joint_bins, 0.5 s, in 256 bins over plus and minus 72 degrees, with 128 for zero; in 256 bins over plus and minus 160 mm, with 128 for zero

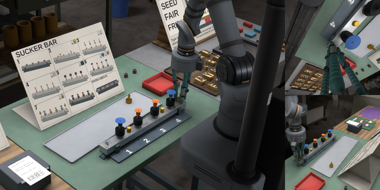R joints 48 -27 32 128 -5 23 162, 439 -222 62, 0 0 -100, 15 99 0, 24. Torso joints 822. Camera -469 1065 1046, 55 -64 -53, -74 -67 5

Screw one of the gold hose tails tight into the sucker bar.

128 128 128 128 128 128 127 68 128
